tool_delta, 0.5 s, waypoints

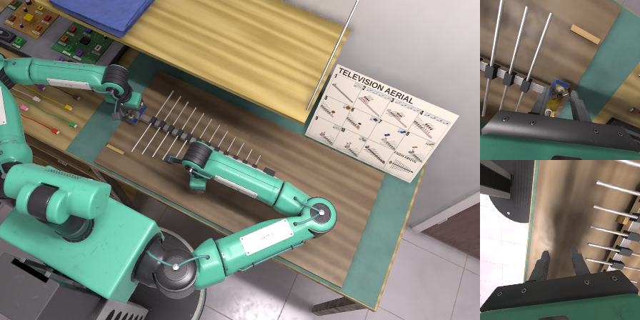R -78 1246 451, 0 100 -1, 6 1 100, 40. L -339 1248 711, 1 100 1, -98 0 21, 40. Base. Camera 1343, 4 92 40, 100 -4 0

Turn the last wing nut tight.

R499500500500500500500 L500500500500500376500 B500500500
